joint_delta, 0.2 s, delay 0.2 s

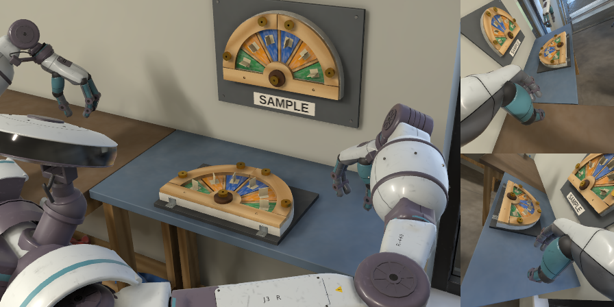R joints 126 36 -76 77 113 -76 -46, 846 -89 950, 0 1 -100, 6 100 1, 60, tips 21 18 153, 33 98 155, 9 98 154. L joints 150 106 -82 105 113 -90 -32, 470 635 1049, 1 1 -100, -79 61 0, 32, tips 22 -32 154, 34 -84 155, 9 -84 155. Torso joints 267. Camera -110 -924 1755, 51 72 -48, 80 -60 -5

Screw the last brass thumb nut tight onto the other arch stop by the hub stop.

done
